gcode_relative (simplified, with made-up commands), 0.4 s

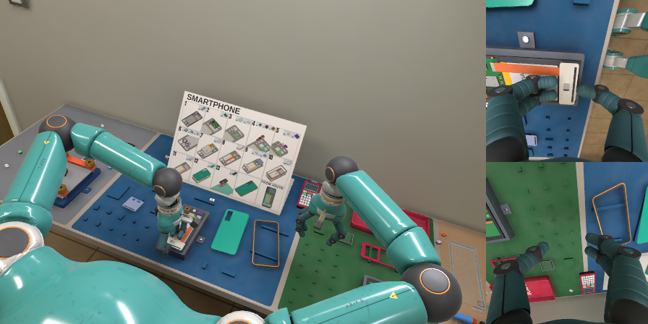R 498 -307 129, 1 2 -100, 11 99 2, 56, tips 0 -37 145, 12 36 147, -12 36 147. L 382 64 34, 0 -2 -100, -100 0 0, 27, tips 0 23 130, 12 -20 130, -12 -21 131. Base. Camera -161 -262 881, 73 20 -65, 34 -94 9

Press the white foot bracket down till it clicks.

T1 G91 G1 X0.0 Y0.0 Z0.0 A0.0 B0.0 C0.0 S56.1
T2 G91 G1 X0.0 Y0.1 Z5.2 A0.0 B0.0 C0.0 S27.4
T2 M100 (thumb) 0.0 -1.0 0.0
T2 M100 (index) 0.0 -1.1 0.0
